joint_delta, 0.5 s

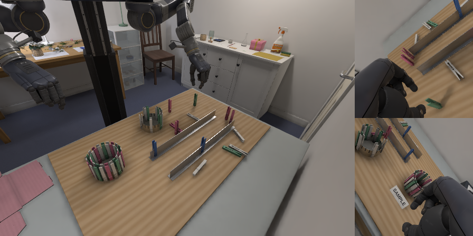R joints 72 97 -89 121 94 -50 4, 404 -168 182, 0 0 -100, 70 72 0, 14, tips 15 27 125, 15 68 125, 6 44 74, -10 40 66, -21 39 59. L joints 106 101 -106 130 55 -46 59, 351 382 129, 1 0 -100, -95 -32 0, 14, tips 15 -26 125, 15 -67 126, 6 -44 74, -10 -41 65, -21 -39 60. Torso joints 600. Base. Camera 942 -14 473, -70 36 -61, 42 90 4

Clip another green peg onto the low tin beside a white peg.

R500500500500500500500499t500500500i500500499m500500500r500500500l500500500 L483435451489403471541499t500500500i500500500m500500500r500500500l500500500 B500500500
